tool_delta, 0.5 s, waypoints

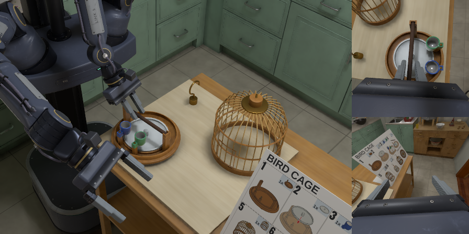R -66 801 562, 78 50 -38, -43 0 -90, 110. L -92 999 1018, 48 84 -24, -66 16 -74, 22. Base. Camera 1115, 2 71 71, 100 -3 0

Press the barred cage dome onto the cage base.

R500500500500500500500 L549468460499497496506 B500500500
